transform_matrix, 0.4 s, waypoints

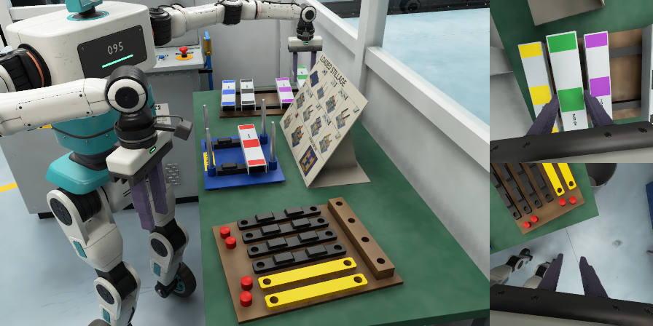R 499 -261 1038, 0 0 -100, 24 -97 0, 38. L 286 783 915, 0 0 -100, -81 -58 0, 56. Base. Camera 992 -647 1539, -49 68 -55, 83 56 -4
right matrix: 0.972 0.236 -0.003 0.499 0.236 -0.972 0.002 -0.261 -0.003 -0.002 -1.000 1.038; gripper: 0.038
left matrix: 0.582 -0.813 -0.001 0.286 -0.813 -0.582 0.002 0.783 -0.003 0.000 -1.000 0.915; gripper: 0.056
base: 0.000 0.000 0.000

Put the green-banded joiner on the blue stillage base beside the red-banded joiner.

right matrix: 0.972 0.237 -0.003 0.499 0.237 -0.972 0.001 -0.260 -0.003 -0.002 -1.000 1.038
left matrix: 0.582 -0.813 0.000 0.284 -0.813 -0.582 0.001 0.784 -0.001 -0.001 -1.000 0.916; gripper: 0.046
base: 0.000 0.000 0.127
